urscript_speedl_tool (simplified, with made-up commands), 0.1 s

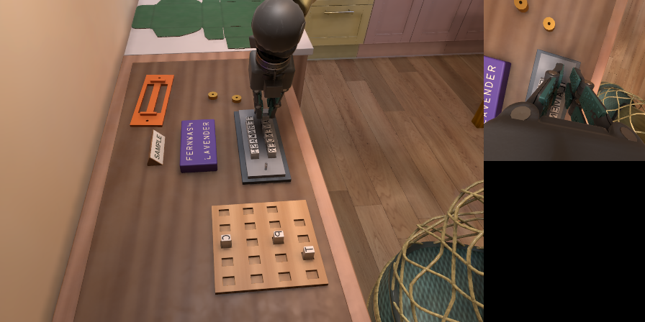R 56 488 676, -3 94 34, 100 0 9, 15. Camera 555, 1 70 71, 100 -1 0

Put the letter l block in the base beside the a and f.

speedl(in_tool([-0.008, -0.001, 0.017, 0.00, 0.00, 0.00]), a=5)
rq_move(232)
